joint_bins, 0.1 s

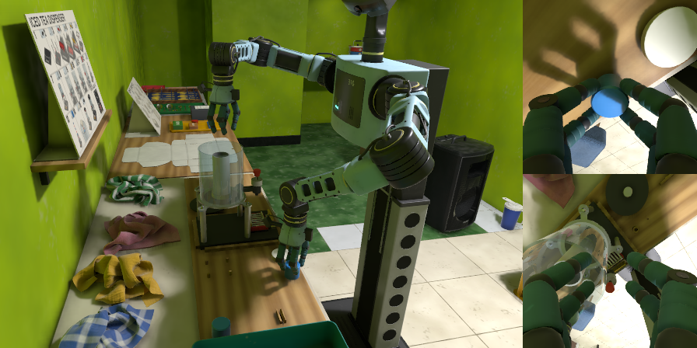R joints 105 31 -93 93 -77 93 13, 480 -93 1126, 0 0 -100, -65 -76 0, 36, tips 19 -26 132, 19 26 131, -19 26 131, -19 -26 131. L joints 80 62 -120 119 -116 59 -65, 346 246 832, 0 0 -100, -65 -76 0, 20, tips 19 18 130, 19 -18 130, -19 -19 131, -19 19 130. Torso joints 774. Base. Camera 640 1082 1484, -21 -89 -40, -97 23 2

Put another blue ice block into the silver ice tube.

126 144 126 140 124 126 124 82 128 128 128 128 128 128 128 128 128 128 128 128 133 129 131 134 132 135 129 11 128 128 128 128 128 128 128 128 128 128 128 128 128 128 128 128
